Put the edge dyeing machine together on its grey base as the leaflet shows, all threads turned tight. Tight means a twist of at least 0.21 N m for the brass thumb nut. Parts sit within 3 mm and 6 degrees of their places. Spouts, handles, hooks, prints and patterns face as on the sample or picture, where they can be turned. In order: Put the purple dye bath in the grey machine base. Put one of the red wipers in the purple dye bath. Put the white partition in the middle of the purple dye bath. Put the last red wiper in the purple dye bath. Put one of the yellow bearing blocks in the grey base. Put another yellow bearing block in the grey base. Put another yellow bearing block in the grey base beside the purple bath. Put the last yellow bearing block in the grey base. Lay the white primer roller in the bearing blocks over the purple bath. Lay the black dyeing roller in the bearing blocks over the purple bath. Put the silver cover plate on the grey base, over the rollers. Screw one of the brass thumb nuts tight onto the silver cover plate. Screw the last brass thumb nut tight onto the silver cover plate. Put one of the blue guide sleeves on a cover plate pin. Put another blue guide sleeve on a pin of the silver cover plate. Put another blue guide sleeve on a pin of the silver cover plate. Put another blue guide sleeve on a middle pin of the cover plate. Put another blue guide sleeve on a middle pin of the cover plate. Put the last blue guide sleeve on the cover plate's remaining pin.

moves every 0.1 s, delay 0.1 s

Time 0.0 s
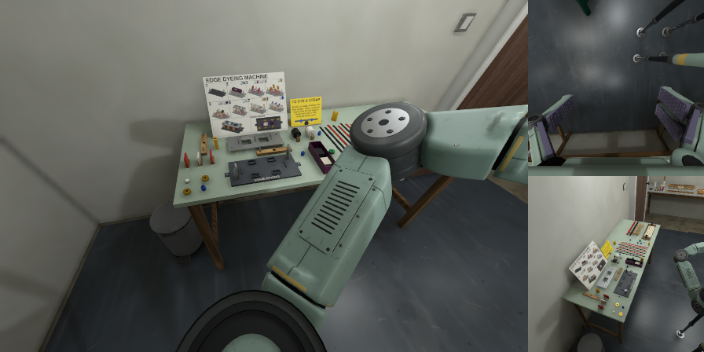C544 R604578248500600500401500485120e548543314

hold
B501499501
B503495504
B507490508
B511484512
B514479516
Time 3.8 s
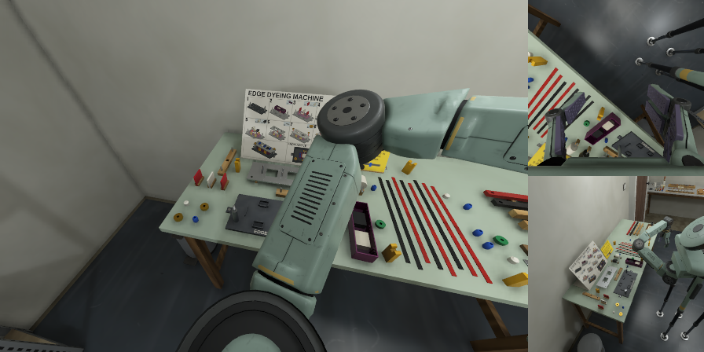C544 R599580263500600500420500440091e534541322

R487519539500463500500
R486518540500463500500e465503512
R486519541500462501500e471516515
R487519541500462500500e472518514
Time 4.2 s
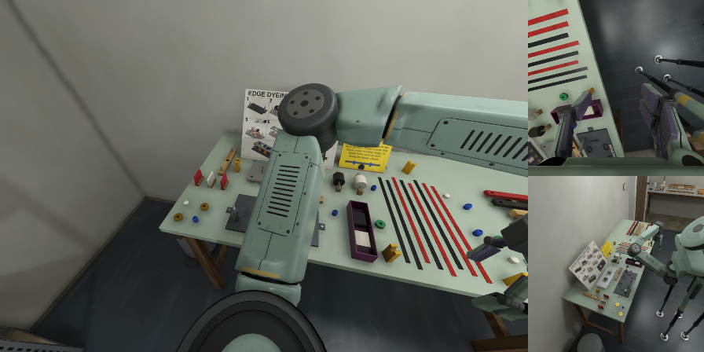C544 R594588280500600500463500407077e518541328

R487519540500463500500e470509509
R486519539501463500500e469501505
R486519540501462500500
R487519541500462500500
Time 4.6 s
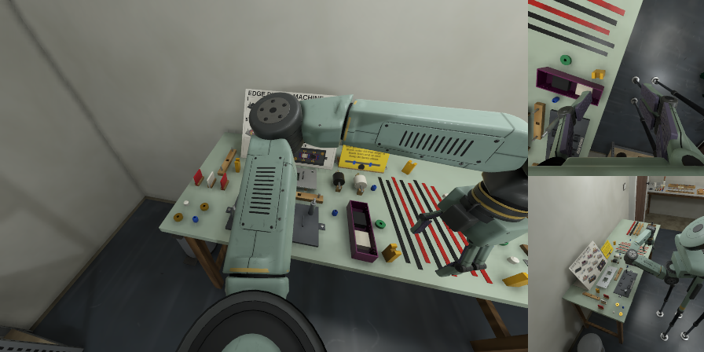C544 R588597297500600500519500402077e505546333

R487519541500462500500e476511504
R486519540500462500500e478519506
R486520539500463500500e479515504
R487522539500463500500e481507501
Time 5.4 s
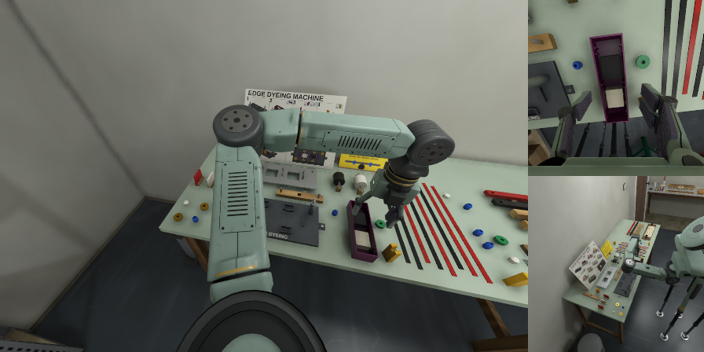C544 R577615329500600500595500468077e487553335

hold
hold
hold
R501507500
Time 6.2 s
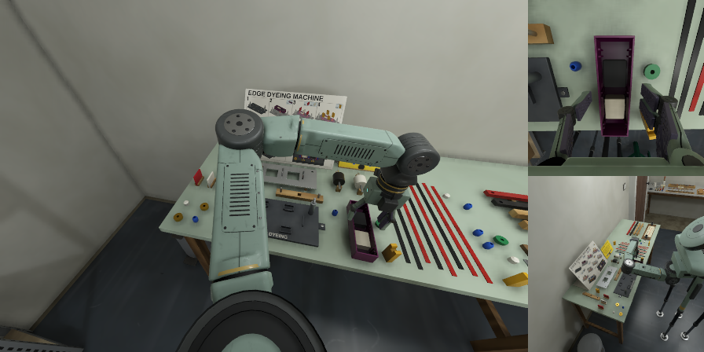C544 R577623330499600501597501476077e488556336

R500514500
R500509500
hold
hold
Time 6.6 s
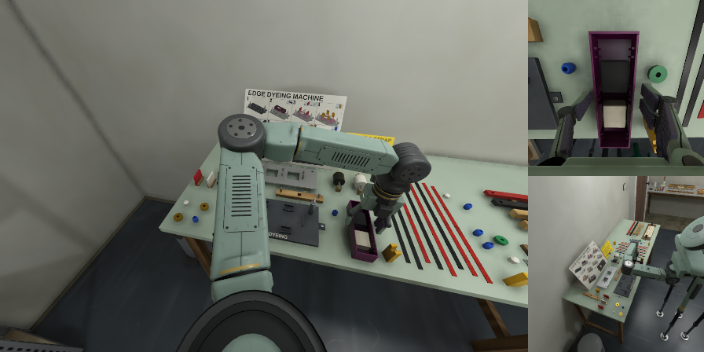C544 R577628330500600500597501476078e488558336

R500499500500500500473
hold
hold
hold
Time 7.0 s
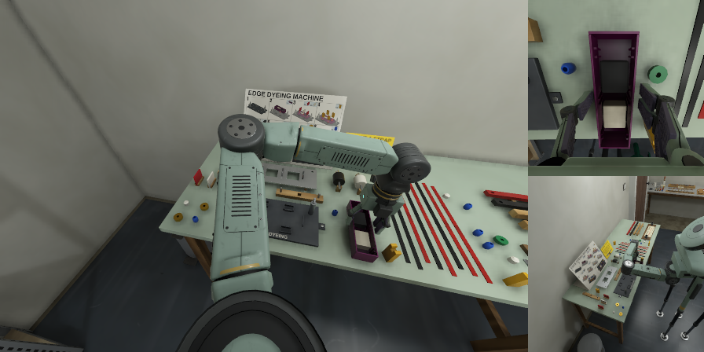C544 R577628330500600500597500476066e488558336

hold
hold
hold
R500500500500500500492
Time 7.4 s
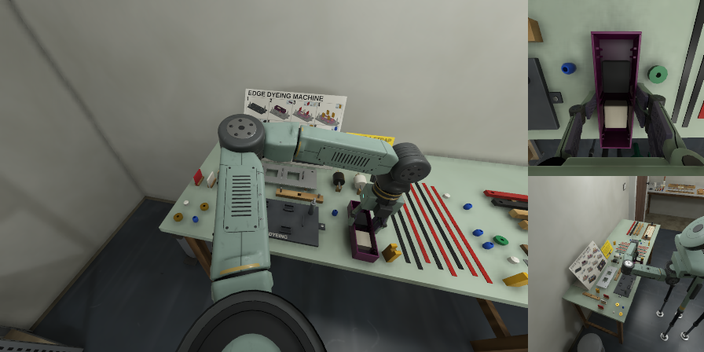C544 R577628330500600500597501476057e488558336

hold
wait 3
R499489500500503500500
R496477499500506500500
R487470497500511500500
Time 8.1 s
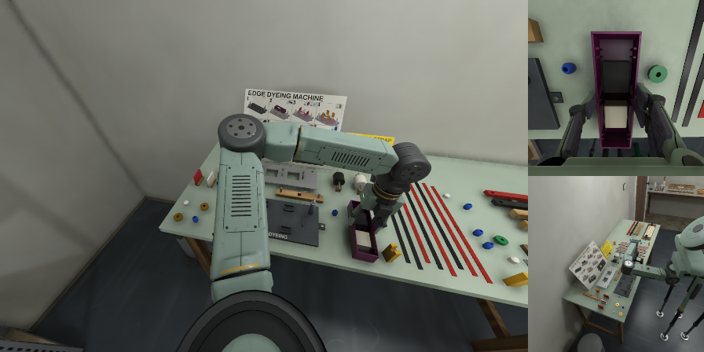C544 R577627330500600500597501475057e487558336

R477470494500516500500
R470474493500518500500
R465479492500519500500
R463484491499519501500
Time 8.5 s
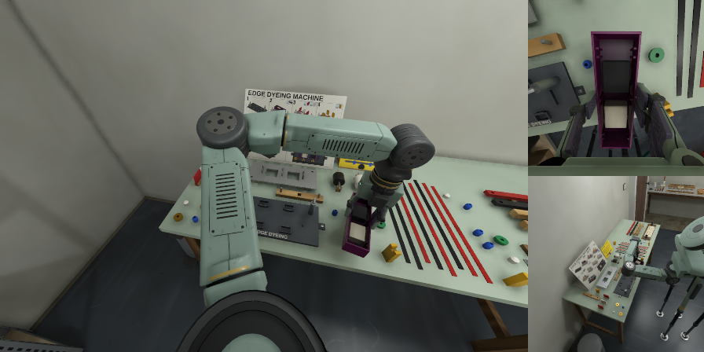C544 R568615328500600501589500455057e478553333

R462485492499519501500e464505490
R462486494499519501500
R462486496500519500500
R462486499500518500500
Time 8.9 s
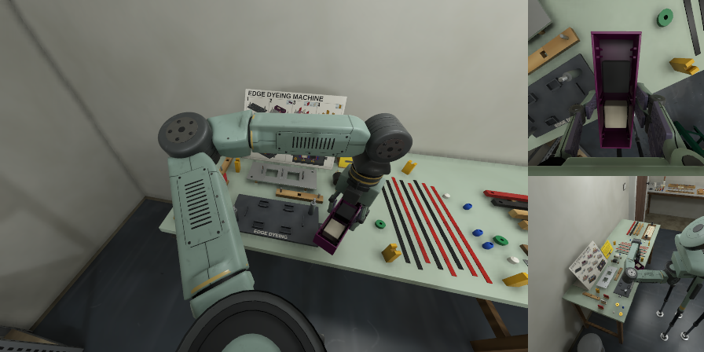C544 R552608325500600501573500432057e462554329

R461485502500519501500
R462485507499519501500
R464486512499518501500e470497478
R466488517500518501500e473491476
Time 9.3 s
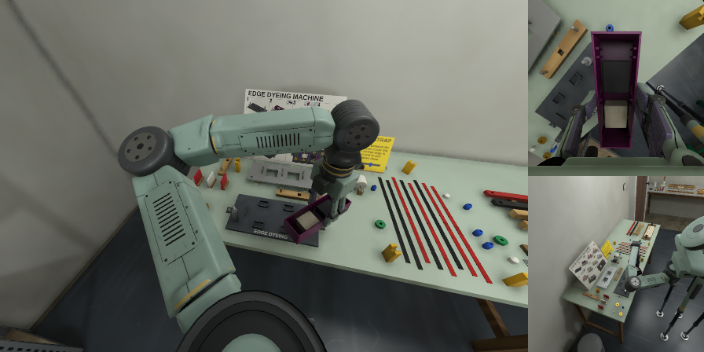C544 R536602326501600501551500414057e447558321

R467490520500519501500e475491476
R467496522500519500500e477496477
R466503523500519500500e478496476
R470514520500519500500e481506482
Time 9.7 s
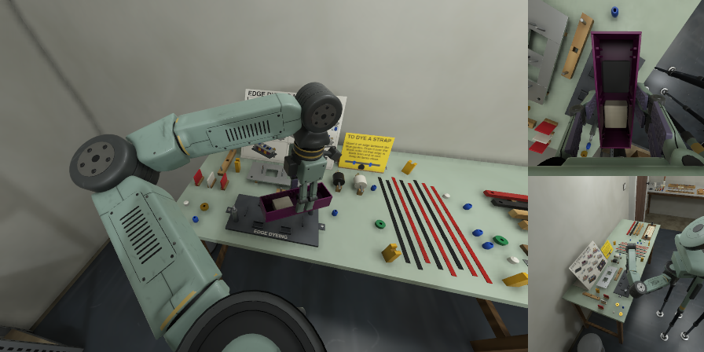C544 R521598334501600500525500403057e435555311

R476523516501518501500e485519491
R482532512501519501500
R489536507500518500500
R495533503500515500500
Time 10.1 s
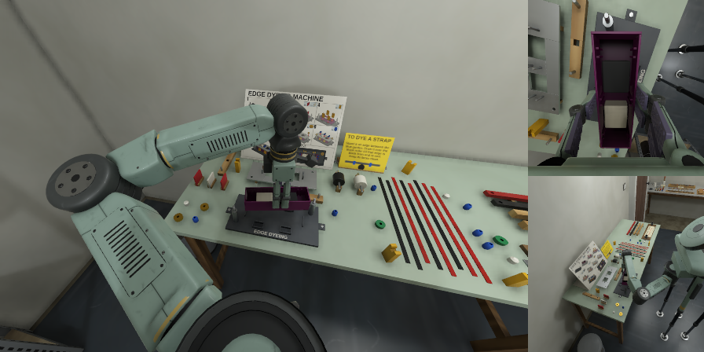C544 R510608341500600500497500400057e428562306

R498527501500512500500
R500518500500507500500
R500511500
R500505500
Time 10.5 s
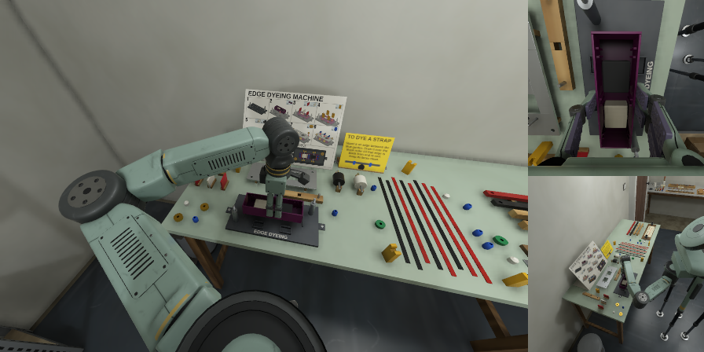C544 R509620342501600500480500402057e427570306

hold
hold
R502501499
R503504498
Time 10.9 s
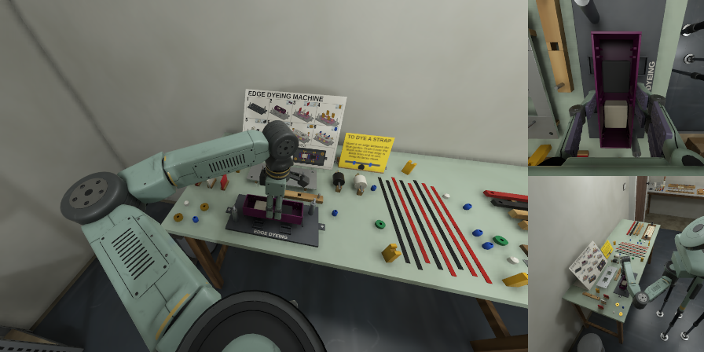C544 R509621342501600500480500402057e427571306

R503506497501501501500
R502505498
R501505499500500500500
R500505499
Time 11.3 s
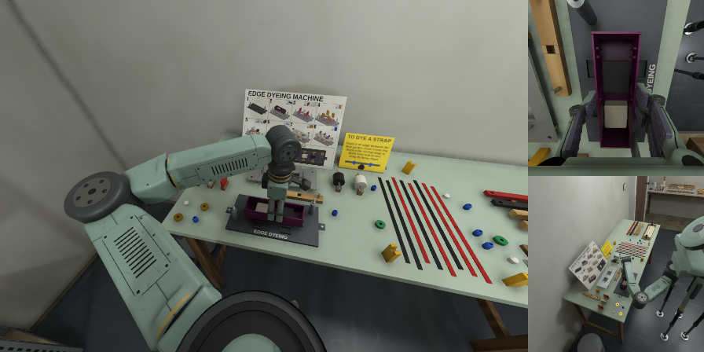C544 R510624341500600501479501402057e427571306

R500504500
R500501500
hold
hold
R500501500
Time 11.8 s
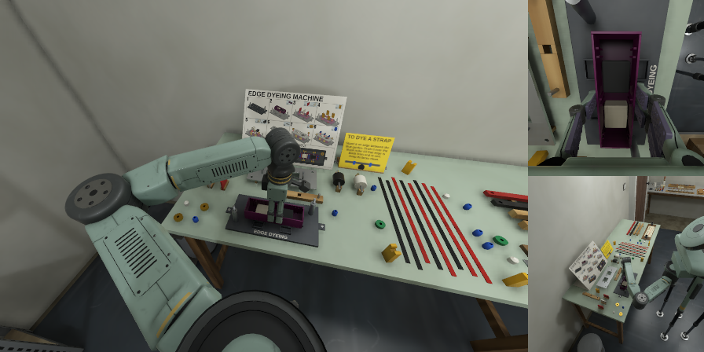C544 R510625341500600500479500402057e427572306

R500503500
R500503500
hold
hold
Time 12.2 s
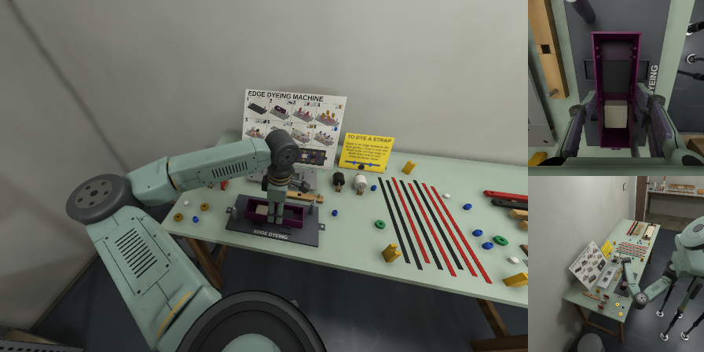C544 R510626341500600500479501402057e427573306

R500500500500500500510
hold
hold
hold
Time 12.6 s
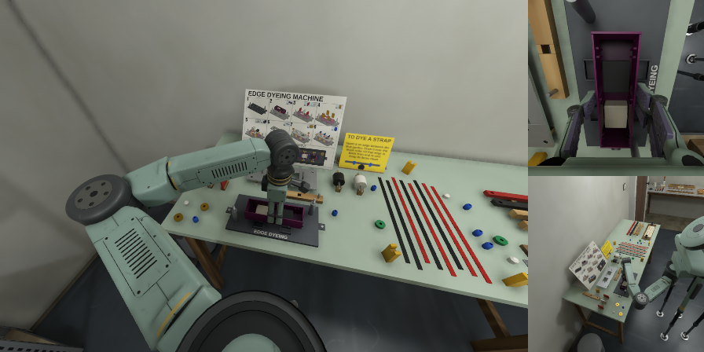C544 R510626341501600500479501402065e427573306

R500499500
R500489500
R499477500500499500460
R496473503500494500460
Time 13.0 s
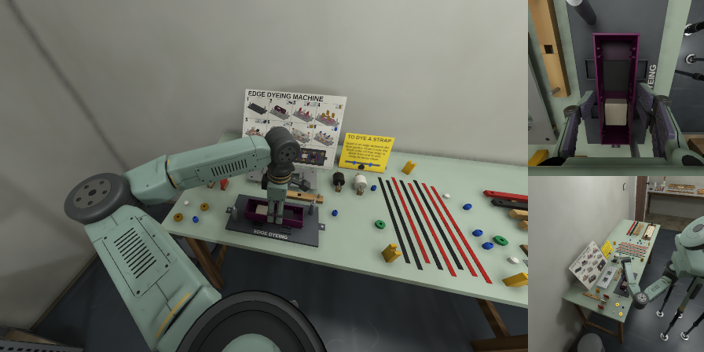C544 R510623341501600500479501402067e427572306

R490477508500487501460
R477484518500478500465
R465489527500469500500
R458494532499464500500
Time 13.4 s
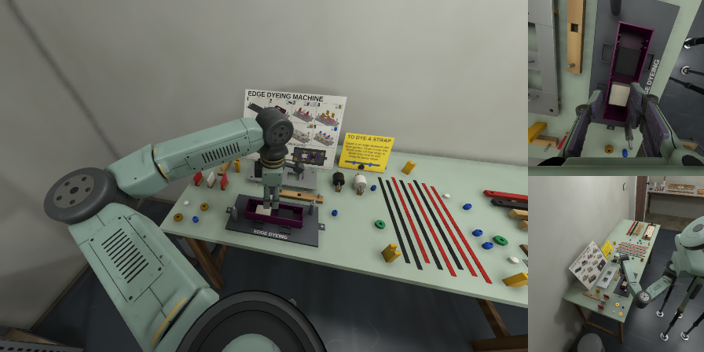C544 R503614347500600501504501400040e426566303

R456497534500462500500
R456498534501462500500
R454498535500461501500
R455498535500462501500
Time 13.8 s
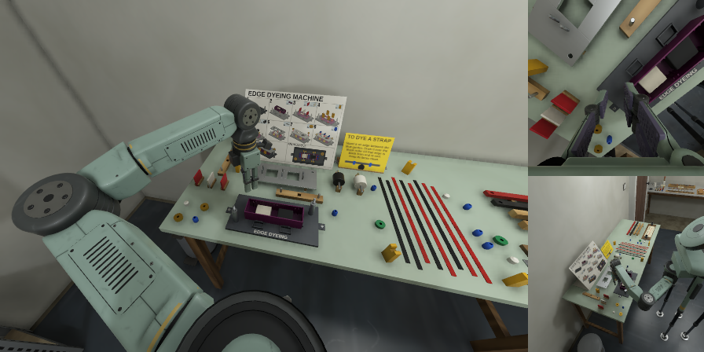C544 R484612361500600500557500418026e422564297

R456499535501462501500e500498499
R458501533501464501500e501502502
R462505529501467501500e503501505
R473511521500475501500
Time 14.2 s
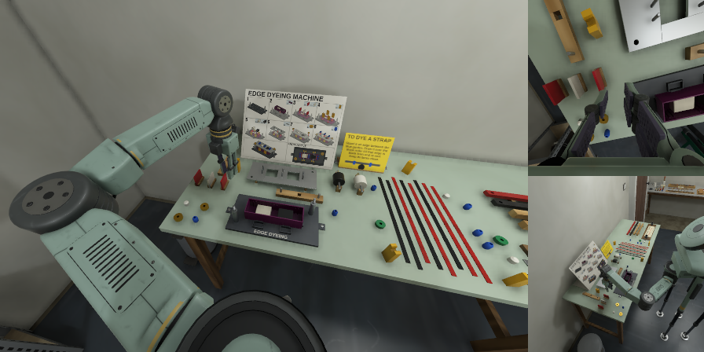C544 R466612376500600500592500460026e422563297

R487514511501485500500
R496510504501493500500
hold
hold
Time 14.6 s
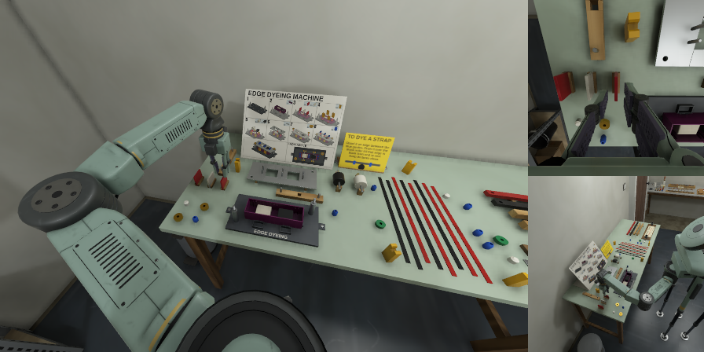C544 R460616380500600500598500479026e422564298

hold
R501509500500502501500
R501517500500503500500
R501520500
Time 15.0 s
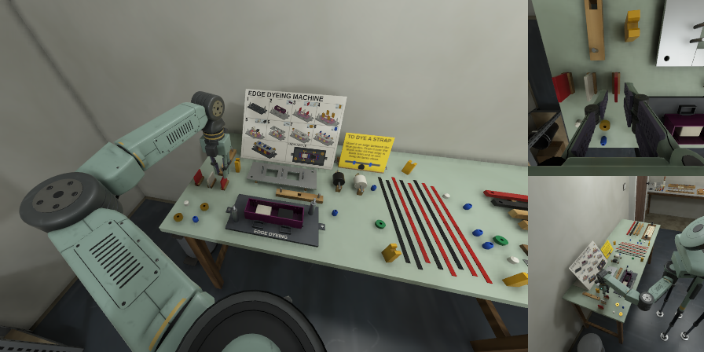C544 R460619380499600500597501478026e422565299

R500517500500501500500
R500510500
hold
hold
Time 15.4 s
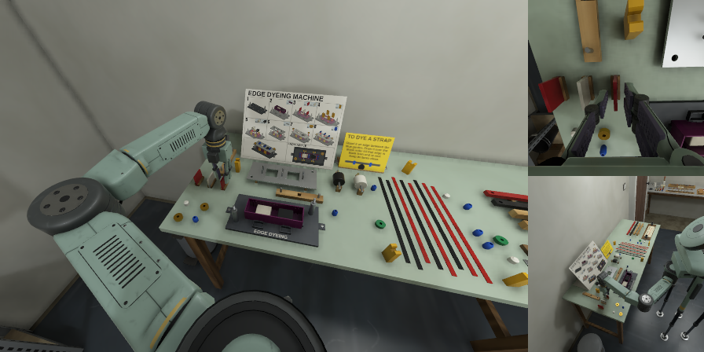C544 R461625380500600500597500476026e422568299

R500500500501500500474
hold
R500500500500500500500
hold
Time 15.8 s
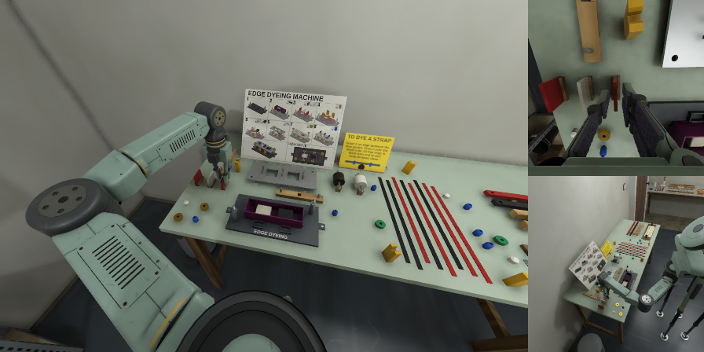C544 R461625380500600501597501476017e422568298

hold
hold
hold
hold
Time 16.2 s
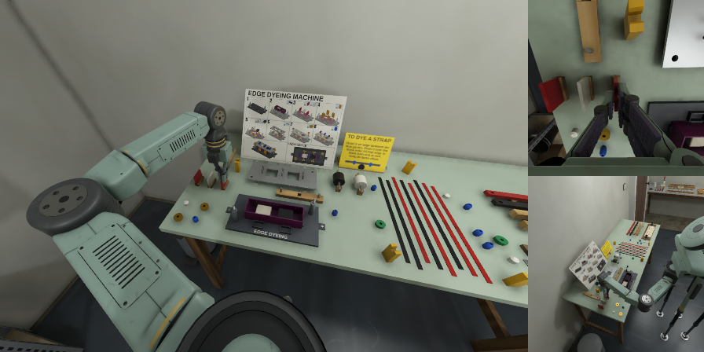C544 R461625380500600500597500476005e422568298

hold
hold
R500490500
R501481499
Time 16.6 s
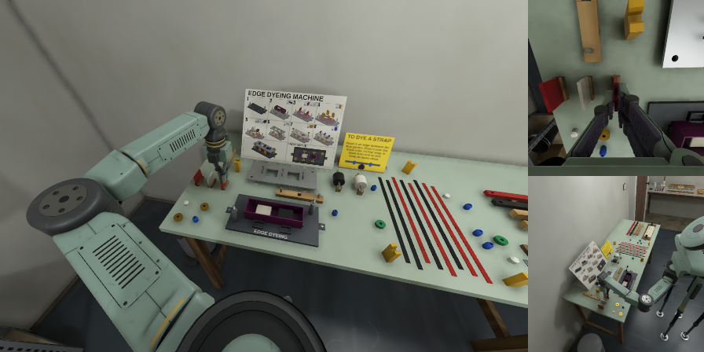C544 R460624380500600500597500477005e422568298

R504477495499500500500
R510478489
R518481479498499501500
R526483470497499501500
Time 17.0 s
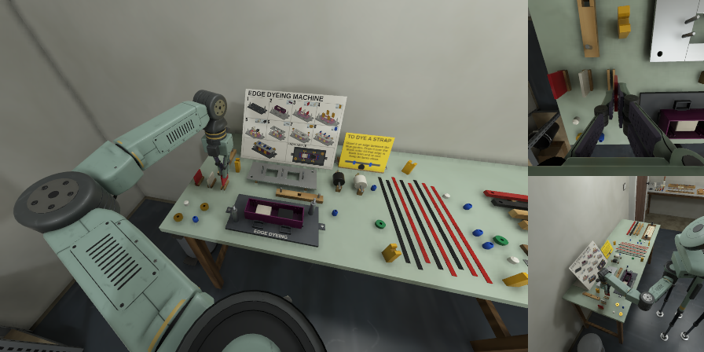C544 R463615377499600499597500477005e422564298

R531484465497500500500
R533486464497500500500
R532487464496499500500
R532488464496499500500
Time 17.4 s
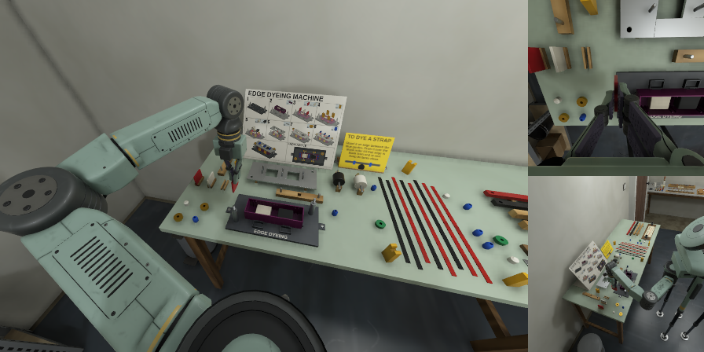C544 R476609362498600496597501477005e421558294

R531490466497499500500
R528494470497499500500
R520501479
R512507487498500500500e501505504
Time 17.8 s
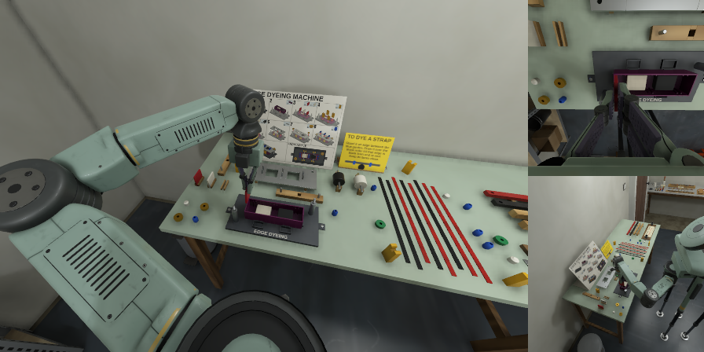C544 R488605348497600492598501479005e422553293

R505509495
R502509499
R500505500
hold
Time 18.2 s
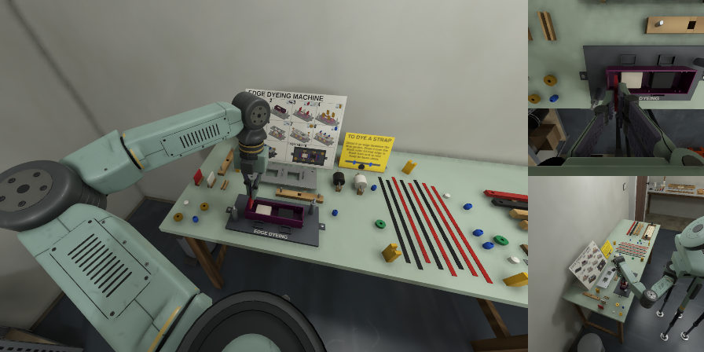C544 R491608346497600491598501479005e423555295

hold
R500500500
hold
R501503501
R501505501
R501506501
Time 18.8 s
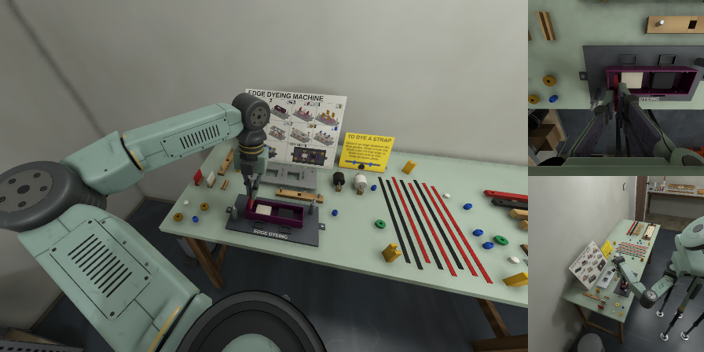C544 R491609346497600491598501479005e423555295

R500505501
R500504501501499499500
R500503501502499499500
R500503499504500499500
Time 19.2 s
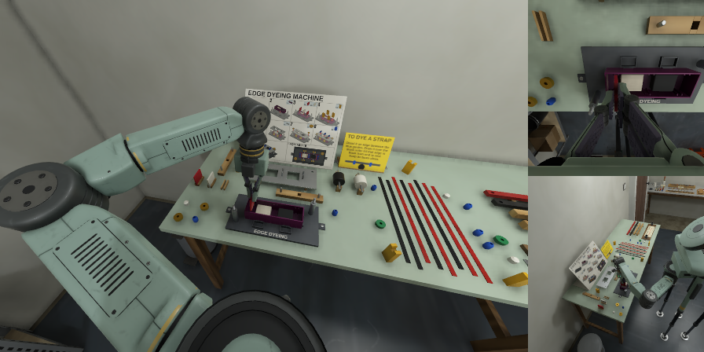C544 R491611347498600491598500479005e422556295

R500503498506500499500
R500504497506500499500
R500505497504500499500
hold
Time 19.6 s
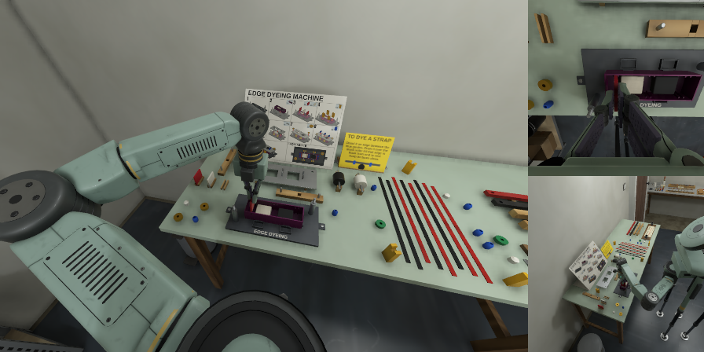C544 R491613346499600498598500479005e420558292

hold
R500500500
hold
R500502500
R500508500
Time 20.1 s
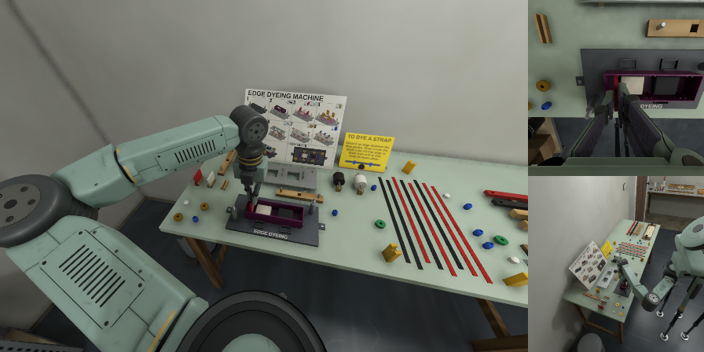C544 R491614345500600500598500479005e419558291

R500514500
R500516500
R500515500
R500509500
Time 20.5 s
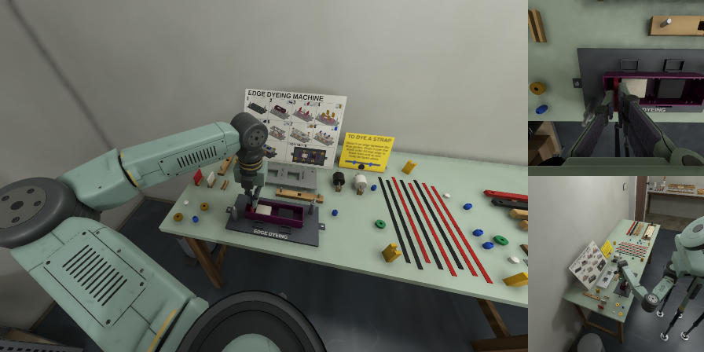C544 R491619345500600500598500479005e419560291

hold
hold
R500500500500500500510
R500500500500500500508
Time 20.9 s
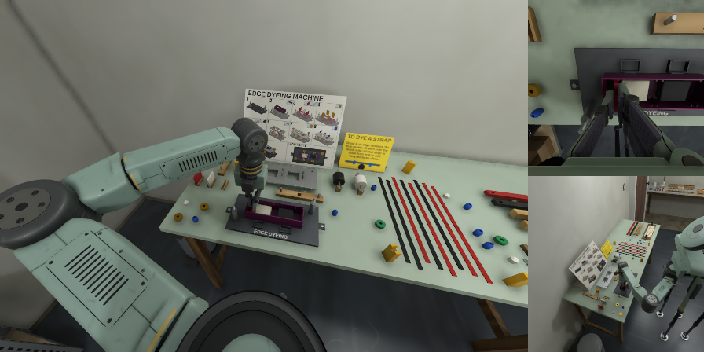C544 R491621346500600500598500479005e419561291

hold
hold
R500498500
R500491500
